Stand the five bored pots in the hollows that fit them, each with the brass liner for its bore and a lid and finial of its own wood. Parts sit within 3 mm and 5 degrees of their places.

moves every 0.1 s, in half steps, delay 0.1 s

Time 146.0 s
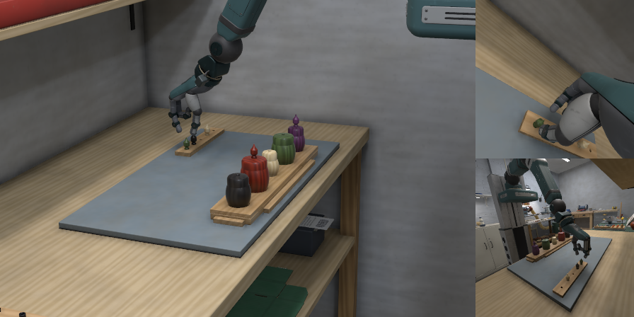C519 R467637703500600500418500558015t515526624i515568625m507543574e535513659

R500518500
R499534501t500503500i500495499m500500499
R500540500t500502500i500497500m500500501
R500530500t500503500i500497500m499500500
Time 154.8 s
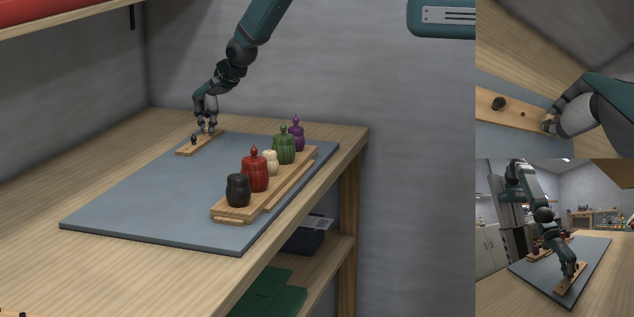C519 R478645731500600500429500571003t515533625i516559626m506544574e545529669

R500498500t501508497i501492497m500500497
R500488500t501510497i501491497m500500497
R501476496m500500497
R511472474500498500500m500500497
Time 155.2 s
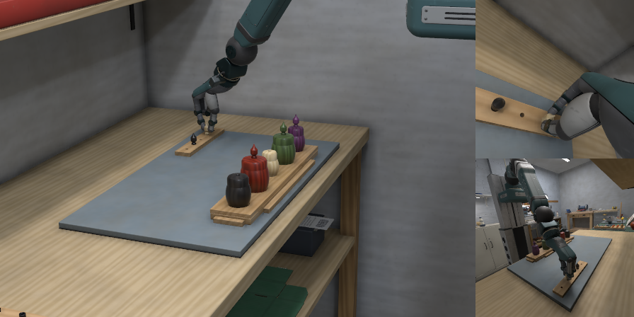C519 R478643731500600500429500571002t515534624i516559626m507544571e544528670

R522470446500496500500m500500497
R534466422500494500500
R540462410499494499500m500500497
R541464403499492499500
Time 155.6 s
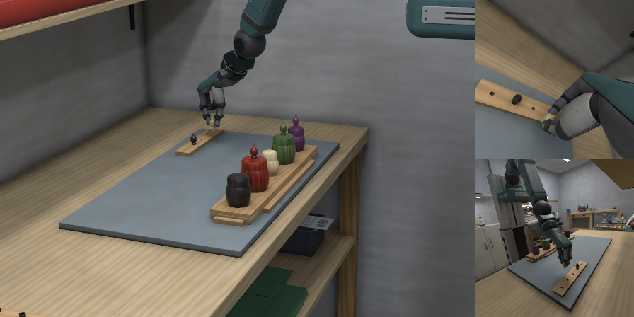C519 R484636717500600501427499568002t515534624i516559626m507544567e542508668

R543466402499492499500
R543468402499492499500m500500497
R541468400499490499500
R543472399499490499500
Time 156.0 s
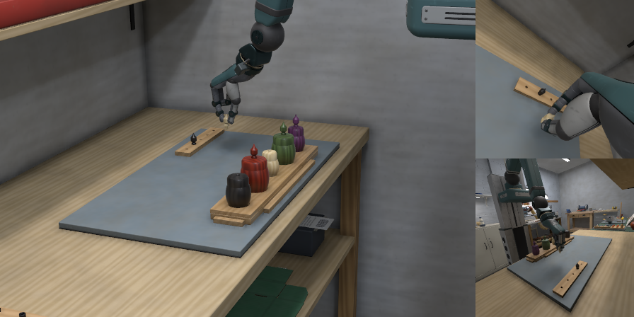C519 R493629697500600501423499564002t515534624i516559626m507544564e540493663

R543474399499490499500m500501499
R543478399499488499500
R541482398500488500500
R541484398500486500500
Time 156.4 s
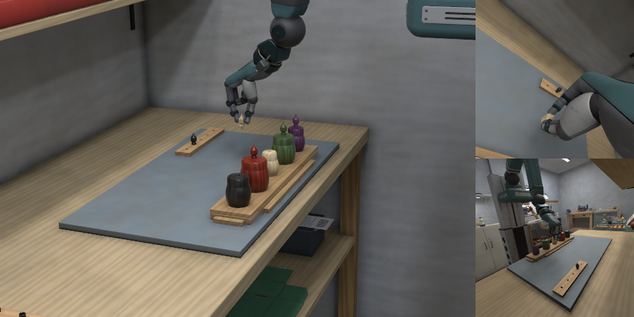C519 R502624677500600501418499557003t515534624i516559626m507545563e539484656

R541486398499486499500
R541490398499484499500
R540492402499484499500
R533494420500486500500
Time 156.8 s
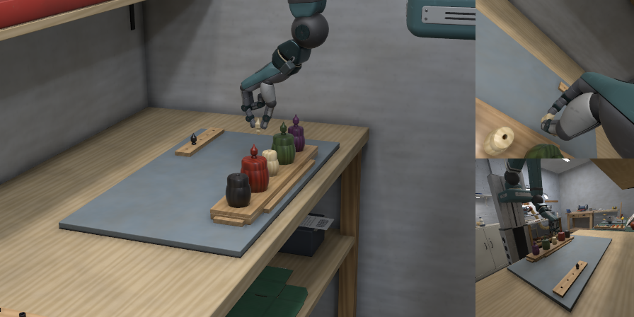C519 R511621657500600500412500548003t515534624i516559626m507545563e535481648

R522496443500490500500
R512498467499494499500
R505498483
R503500491500498500500
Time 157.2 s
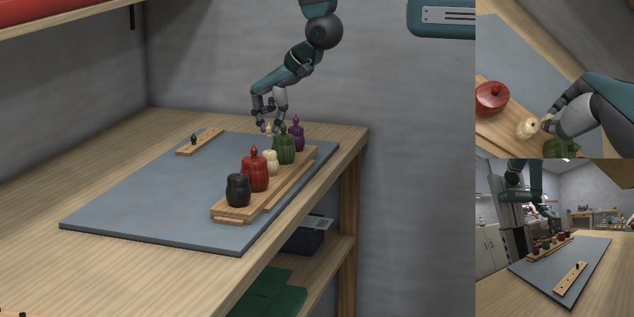C519 R514621649500600500410500543003t515534624i516559626m507545563e534480644

hold
hold
hold
R497512500
R497524500
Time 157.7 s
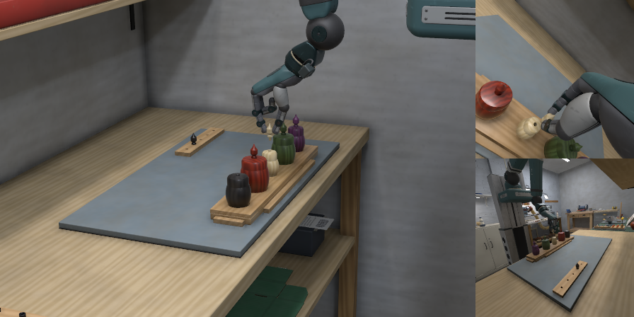C519 R514621648500600500409500542003t515534624i516559626m507545563e533481644

R500526500
R500520500
R500518500
R500518500
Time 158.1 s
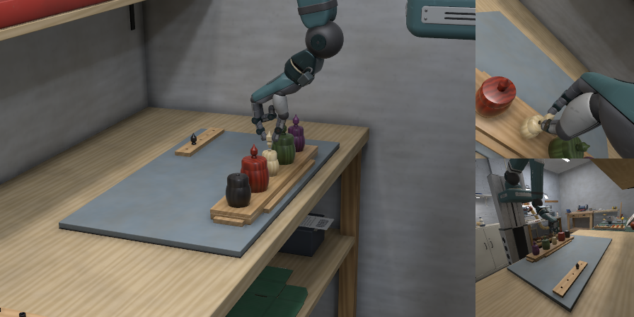C519 R514626648500600500409500542003t515534624i516559626m507545563e531486644

hold
hold
hold
hold
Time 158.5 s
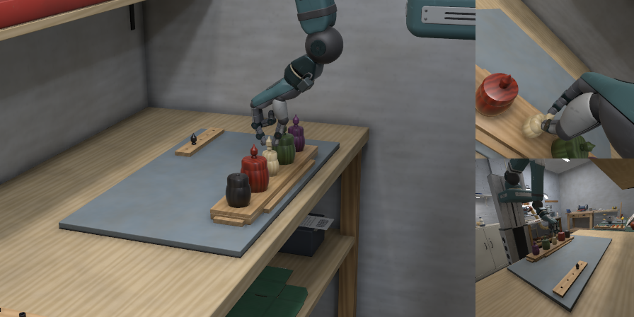C519 R514628648500600500409500542003t515534624i516559626m507545563e531488645

hold
R500504500t501504499i501495499
R500508500t500499500i500499500
Rt500498500i500502500
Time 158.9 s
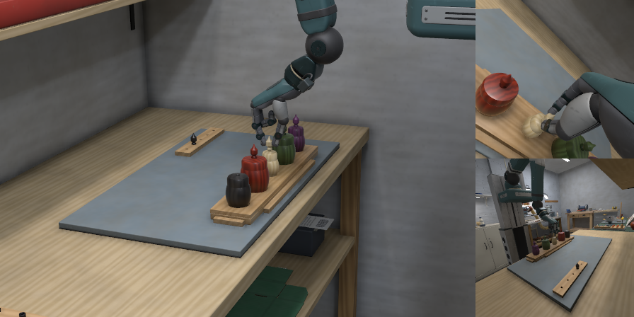C519 R514628648500600500409500542004t515533624i516559626m507545563e531488645

Rt500496500i500504500
Rt500494500i499507500m500500502
Rt500496500m500501504
Rm500500505
